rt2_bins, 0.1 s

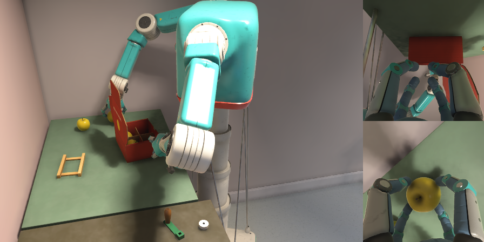R 519 -168 39, 34 -32 -89, -49 75 -45, 58, tips 0 -36 123, 35 0 124, 0 36 123, -36 0 123. L 194 171 105, 45 -72 -52, 39 69 -61, 25, tips 0 20 123, 20 0 123, 0 -19 123, -20 0 123. Base. Camera -93 1146 733, 18 -87 -46, -98 -20 0

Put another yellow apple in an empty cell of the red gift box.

0 128 128 128 128 128 128 175 128 128 128 128 128 128 128 128 128 128 128 128 128 128 128 128 128 128 203 128 128 128 128 128 128 128 128 128 128 128 128 128 128 128
